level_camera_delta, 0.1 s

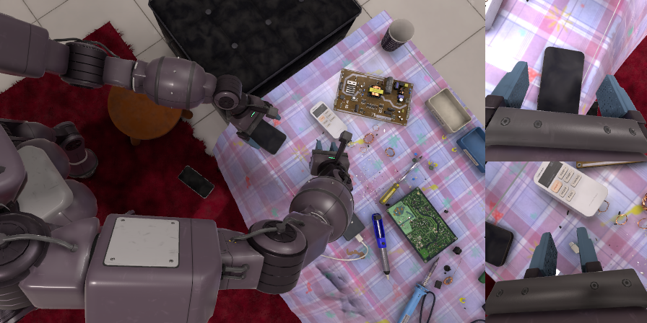R 239 996 167, 7 74 67, 100 0 -10, 30. L 64 995 222, 58 70 -41, -58 0 -82, 94. Camera 1058, 0 99 13, 100 0 0

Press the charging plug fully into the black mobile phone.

R505501498499493501500 L500500499
